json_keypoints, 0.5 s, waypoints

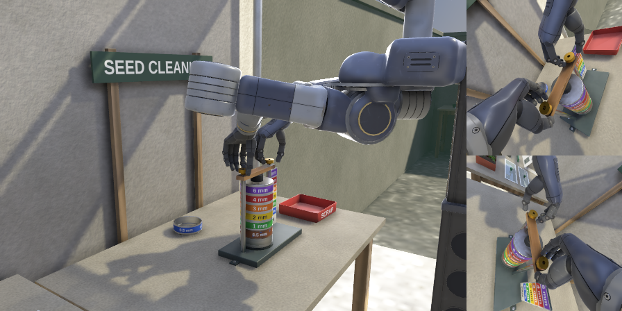R 449 -89 279, 0 -1 -100, 59 80 -1, 38, tips 15 20 124, 21 74 126, 4 73 125, -13 74 122, -28 76 109. L 451 61 279, -1 0 -100, -80 60 1, 38, tips 15 -20 124, 21 -73 126, 4 -74 125, -13 -74 122, -28 -76 109. Base. Camera -150 999 561, 55 -81 -21, -83 -56 0
{"right": {"points": [449.2, -87.8, 399.2, 432.0, -112.2, 279.4, 466.6, -65.3, 279.0], "thumb": [14.8, 20.4, 124.2], "index": [20.6, 73.8, 125.8], "middle": [4.3, 73.5, 125.1], "ring": [-12.6, 74.0, 121.7], "little": [-27.6, 75.7, 108.8]}, "left": {"points": [451.7, 60.1, 398.6, 427.4, 78.0, 278.9, 474.3, 43.1, 278.4], "thumb": [15.2, -20.2, 124.3], "index": [21.4, -73.5, 125.6], "middle": [3.5, -73.8, 125.3], "ring": [-12.5, -74.0, 121.7], "little": [-27.5, -75.6, 109.2]}, "base": [0.0, 0.0, 0.000]}

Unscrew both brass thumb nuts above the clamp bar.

{"right": {"points": [451.6, -87.5, 398.7, 422.5, -92.7, 278.8, 479.9, -82.3, 278.6], "thumb": [14.9, 20.0, 124.2], "index": [20.6, 73.1, 125.8], "middle": [4.2, 74.1, 125.0], "ring": [-12.5, 73.8, 121.6], "little": [-27.6, 75.5, 108.8]}, "left": {"points": [451.7, 60.9, 398.6, 446.1, 89.3, 278.6, 456.6, 32.0, 278.7], "thumb": [15.1, -20.6, 124.4], "index": [21.4, -73.3, 125.6], "ring": [-12.5, -73.8, 121.6], "little": [-27.5, -75.8, 109.2]}}
